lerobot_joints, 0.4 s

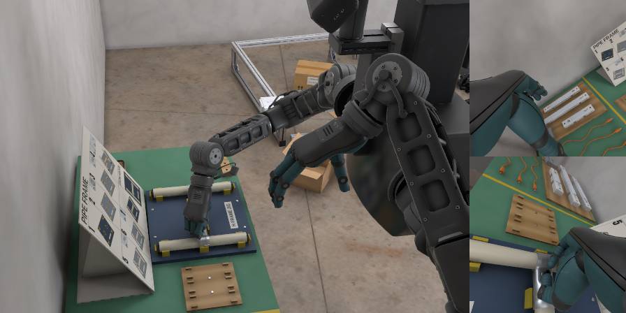R joints 10 51 -30 114 67 -61 -34, 425 -201 799, 0 -2 -100, 40 91 -2, 4, tips 18 33 106, 18 61 108, 6 44 74, -10 40 65. L joints 120 72 -56 135 108 -110 66, 293 246 1296, 0 0 -100, -100 0 0, 96, tips 15 12 123, 21 -106 124, 4 -106 125, -13 -107 122. Torso joints 339. Base. Camera 544 908 1848, -15 -80 -58, -99 17 2
{"right_j1.pos": 9.6, "right_j2.pos": 51.3, "right_j3.pos": -29.8, "right_j4.pos": 114.1, "right_j5.pos": 67.2, "right_j6.pos": -60.9, "right_j7.pos": -33.8, "right_grip.pos": 4, "right_thumb_x.pos": 18.0, "right_thumb_y.pos": 33.4, "right_thumb_z.pos": 105.8, "right_index_x.pos": 18.0, "right_index_y.pos": 60.9, "right_index_z.pos": 107.9, "right_middle_x.pos": 6.1, "right_middle_y.pos": 43.8, "right_middle_z.pos": 73.7, "right_ring_x.pos": -9.5, "right_ring_y.pos": 40.5, "right_ring_z.pos": 65.4, "left_j1.pos": 119.6, "left_j2.pos": 71.5, "left_j3.pos": -55.7, "left_j4.pos": 135.1, "left_j5.pos": 108.3, "left_j6.pos": -110.4, "left_j7.pos": 66.2, "left_grip.pos": 100, "left_thumb_x.pos": 15.1, "left_thumb_y.pos": 12.0, "left_thumb_z.pos": 123.1, "left_index_x.pos": 21.1, "left_index_y.pos": -105.7, "left_index_z.pos": 124.2, "left_middle_x.pos": 4.0, "left_middle_y.pos": -106.3, "left_middle_z.pos": 125.3, "left_ring_x.pos": -12.5, "left_ring_y.pos": -106.8, "left_ring_z.pos": 121.6, "t1.pos": 338.6, "forward.pos": 0.0, "left.pos": 0.0, "turn_left.pos": 0.0}

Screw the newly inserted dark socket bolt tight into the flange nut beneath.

{"right_j1.pos": 24.7, "right_j2.pos": 46.1, "right_j3.pos": -38.7, "right_j4.pos": 100.7, "right_j5.pos": 84.9, "right_j6.pos": -81.3, "right_j7.pos": -74.5, "right_grip.pos": 5, "right_thumb_x.pos": 18.0, "right_thumb_y.pos": 33.3, "right_thumb_z.pos": 105.8, "right_index_x.pos": 18.7, "right_index_y.pos": 60.9, "right_index_z.pos": 108.1, "right_middle_x.pos": 5.8, "right_middle_y.pos": 44.0, "right_middle_z.pos": 73.6, "right_ring_x.pos": -9.5, "right_ring_y.pos": 40.5, "right_ring_z.pos": 64.9, "left_j1.pos": 119.6, "left_j2.pos": 71.5, "left_j3.pos": -55.6, "left_j4.pos": 135.2, "left_j5.pos": 108.5, "left_j6.pos": -110.4, "left_j7.pos": 66.4, "left_grip.pos": 100, "left_thumb_x.pos": 15.1, "left_thumb_y.pos": 12.0, "left_thumb_z.pos": 123.1, "left_index_x.pos": 21.1, "left_index_y.pos": -105.7, "left_index_z.pos": 124.2, "left_middle_x.pos": 4.0, "left_middle_y.pos": -106.3, "left_middle_z.pos": 125.3, "left_ring_x.pos": -12.5, "left_ring_y.pos": -106.8, "left_ring_z.pos": 121.6, "t1.pos": 338.6, "forward.pos": 0.1, "left.pos": 0.0, "turn_left.pos": 0.0}
